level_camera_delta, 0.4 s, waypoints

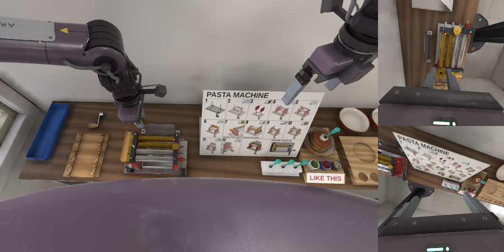R 277 334 258, 0 100 0, 94 0 34, 110. L -157 519 285, 0 100 0, -2 0 -100, 26. Base. Head 0 63. Camera 771, 0 89 45, 100 0 0

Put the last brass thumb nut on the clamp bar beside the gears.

R499500500 L462565457500501500474 B500500500
